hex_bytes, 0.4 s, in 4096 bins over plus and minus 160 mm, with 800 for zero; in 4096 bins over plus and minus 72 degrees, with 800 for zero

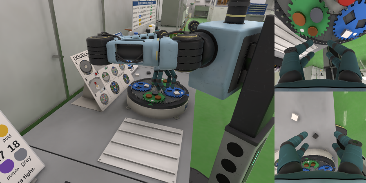R 343 361 1120, -2 100 -5, 85 -1 -52, 66, tips 19 -39 131, 19 42 131, -19 42 131, -19 -42 131. L 143 364 743, 18 94 -28, 85 -1 52, 34, tips 19 25 131, 19 -25 131, -19 -25 131, -19 25 131. Base. Camera 503, 1 47 88, 100 -3 0

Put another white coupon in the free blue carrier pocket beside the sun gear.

8766FF8B57C67206A9A528008518008007888008007888018008788018AC36A7607357FB5D3B2B800800800800800800800800800800800800800800800
